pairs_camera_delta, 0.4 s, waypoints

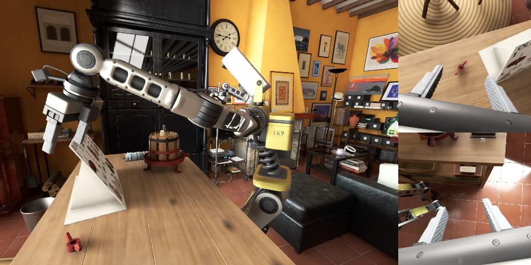R 120 -157 1392, -39 91 -12, -63 -17 76, 62. L -323 24 446, -44 87 24, 14 -19 97, 75. Base. Camera 425, 2 -98 -20

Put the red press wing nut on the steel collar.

R: position x=+0 y=+0 z=+0 | L: position x=-5 y=+147 z=+33 rotation rx=-0.1 ry=+0.4 rz=+0.0
